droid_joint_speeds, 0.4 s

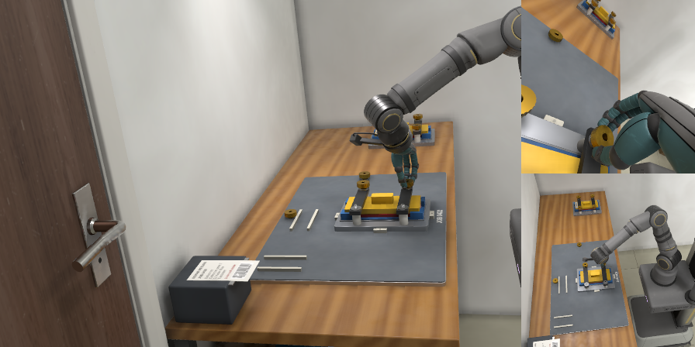R joints 49 21 61 111 -47 88 141, 398 -73 833, 0 0 -100, -38 -92 -1, 21, tips 8 23 104, 20 55 105, 6 57 106. Torso joints 389. Base. Camera 285 1287 1338, 30 -90 -31, -95 -27 -14

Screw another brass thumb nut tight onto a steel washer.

[-0.08, 0.16, -0.07, -0.19, 0.11, 0.20, 0.33, 0.92, 0.009, 0.003, -0.001, 0.000, 0.002, 0.003, -0.001, -0.004, -0.003, 0.000, 0.000, 0.000, 0.000]
